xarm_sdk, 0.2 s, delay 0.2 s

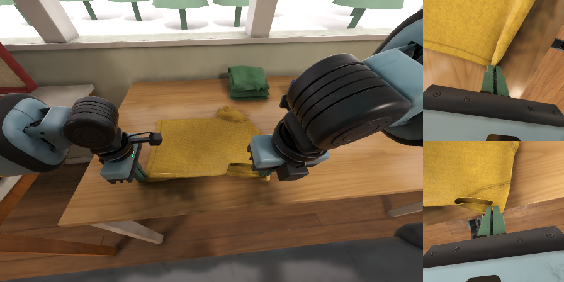R 363 -143 125, 17 0 -99, -1 -100 0, 3. L 423 185 37, 0 0 -100, -100 -1 0, 3. Base. Head -5 50. Camera 218 -7 417, 64 -6 -77, -9 -100 0
right.set_servo_cartesian([362.8, -143.1, 125.5, -179.9, -9.8, -0.5])
right.set_gripper_position(21)
left.set_servo_cartesian([422.8, 184.8, 36.9, -179.9, 0.0, -89.4])
left.set_gripper_position(23)
base.move(0.0, 0.0, 0.0)
head.move(-5.1, 50.1)

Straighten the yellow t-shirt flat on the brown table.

right.set_servo_cartesian([390.9, -143.6, 144.1, -180.2, -8.5, 3.3])
right.set_gripper_position(23)
left.set_servo_cartesian([431.1, 184.0, 49.4, -180.9, 0.1, -89.4])
left.set_gripper_position(43)
base.move(0.1, -0.1, 0.0)
